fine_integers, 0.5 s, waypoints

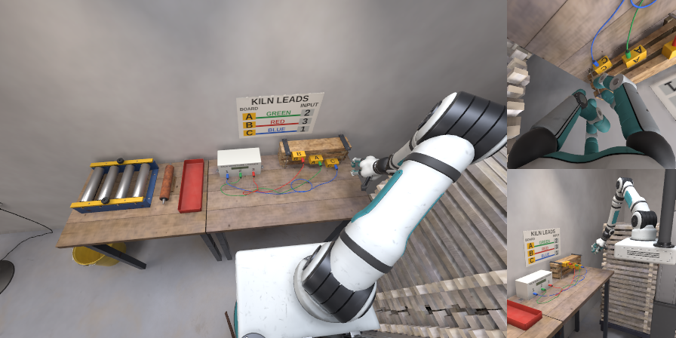R 530 -375 200, 53 1 -84, 84 1 53, 38, tips 0 28 100, 18 -6 147, 15 21 147, -16 22 147, -18 -5 147. Base. Camera 15 177 975, 59 -6 -81, -10 -100 0
52980,-37477,20049,18913,19143,5552,3781,0,2814,9995,1760,-556,14684,1516,2091,14695,-1559,2174,14669,-1761,-517,14682,0,0,0

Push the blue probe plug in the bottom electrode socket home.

done
